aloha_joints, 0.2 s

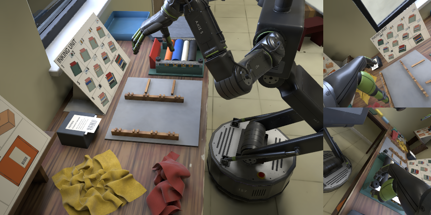R joints 102 52 -96 115 123 -61 -46, 368 -105 91, 1 0 -100, -20 98 0, 31, tips 15 24 124, 24 69 125, 7 70 125, -10 41 66, -22 39 59. L joints 126 75 -76 97 83 -107 31, 401 446 329, 1 0 -100, -97 -25 -1, 96, tips 15 12 123, 21 -106 124, 4 -106 125, -13 -107 122, -28 -104 102. Torso joints 283. Base. Camera 54 1219 829, 29 -68 -67, -93 -36 -5
[2.206, 1.307, -1.320, 1.686, 1.448, -1.872, 0.543, 1.00, 0.015, 0.012, 0.123, 0.021, -0.106, 0.124, 0.004, -0.106, 0.125, -0.013, -0.107, 0.122, -0.028, -0.104, 0.102, 1.788, 0.902, -1.684, 2.000, 2.154, -1.073, -0.796, 0.33, 0.015, 0.024, 0.124, 0.024, 0.069, 0.125, 0.007, 0.070, 0.125, -0.010, 0.041, 0.066, -0.022, 0.039, 0.059, 0.283, 0.000, 0.000, 0.000]

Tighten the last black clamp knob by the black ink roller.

[2.205, 1.308, -1.320, 1.686, 1.448, -1.871, 0.543, 1.00, 0.015, 0.012, 0.123, 0.021, -0.106, 0.124, 0.004, -0.106, 0.125, -0.013, -0.107, 0.122, -0.028, -0.104, 0.102, 1.705, 0.759, -1.597, 1.820, 2.275, -1.366, -1.239, 0.33, 0.015, 0.023, 0.124, 0.024, 0.070, 0.125, 0.007, 0.070, 0.125, -0.010, 0.041, 0.065, -0.021, 0.039, 0.059, 0.283, 0.000, 0.000, 0.000]
